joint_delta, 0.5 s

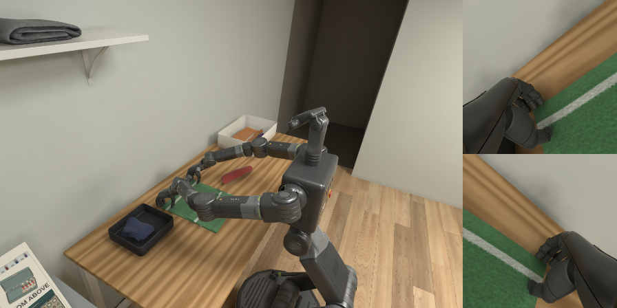R joints 80 11 -104 40 67 -39 45, 706 -120 25, 3 0 -100, 100 4 3, 40, tips 15 20 124, 21 74 125, 4 75 125, -13 75 122, -27 77 110. L joints 75 16 -90 48 51 -47 50, 695 142 24, 3 0 -100, -100 -4 -3, 40, tips 15 -19 124, 21 -74 125, 4 -75 125, -13 -75 122, -28 -77 110. Torso joints 308. Base. Camera -150 1010 1052, 40 -76 -50, -87 -49 5

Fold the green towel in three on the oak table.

R485486505469503513485501t501499500i500499500m500499500r500499500l500500500 L490489502475499515492501t500500500i500501500m500500500r500500500l500500500
